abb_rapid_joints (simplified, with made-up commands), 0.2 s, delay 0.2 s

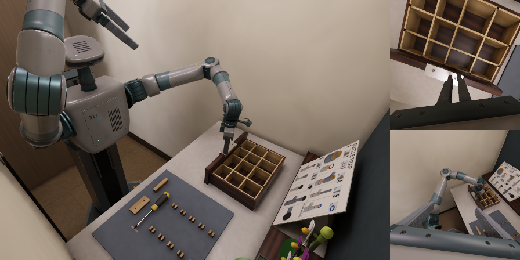R joints 129 7 -34 97 114 -99 -116, 276 90 677, 18 67 -72, 84 -48 -24, 128. L joints 113 51 -118 101 -78 78 70, 603 343 122, 0 0 -100, 41 -91 0, 15. Torso joints 672. Base. Camera 914 -410 849, -45 66 -60, 81 58 3
T_ROB_R: MoveAbsJ [128.6,7.0,-33.9,97.1,114.1,-99.2,-116.2], v10, fine, tool0;
T_ROB_R: g_MoveTo 128.0;
T_ROB_L: MoveAbsJ [113.0,51.1,-118.0,101.3,-77.8,77.8,69.8], v10, fine, tool0;
T_ROB_L: g_MoveTo 14.8;
Set_torso [672.1];
Set_base [0.0,0.0,0.0];

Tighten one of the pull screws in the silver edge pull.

T_ROB_L: MoveAbsJ [115.9,50.0,-122.6,101.4,-76.1,75.1,127.3], v100, fine, tool0;
T_ROB_L: g_MoveTo 14.9;
